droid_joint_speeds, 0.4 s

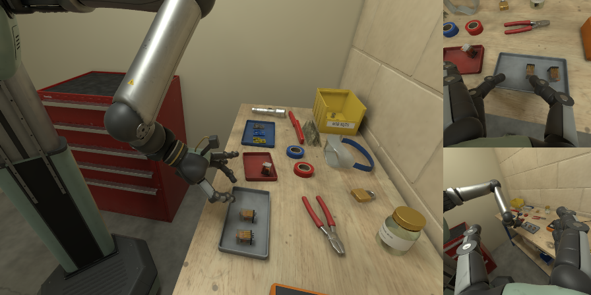R joints 62 37 -37 83 -69 45 147, 575 -51 456, -14 99 -7, 97 13 -19, 126, tips 0 -75 145, 23 74 147, 0 74 147, -23 74 147. L joints 91 46 -136 112 -84 -57 -48, 479 470 84, 43 64 -64, 77 -62 -11, 41, tips 0 30 145, 23 -100 131, 0 -29 147, -23 -102 129. Torso joints 893. Camera 800 240 463, -70 45 -55, 54 84 -1

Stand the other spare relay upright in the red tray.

[0.01, 0.00, 0.00, 0.00, 0.00, 0.00, 0.01, 0.00, 0.000, 0.000, 0.000, 0.000, 0.000, 0.000, 0.000, 0.000, 0.000, 0.000, 0.000, 0.000, 0.04, -0.28, -0.15, -0.15, 0.08, 0.19, -0.12, 0.67, 0.000, 0.000, 0.000, 0.000, 0.000, 0.000, 0.000, 0.000, 0.000, 0.000, 0.000, 0.000, -0.005]
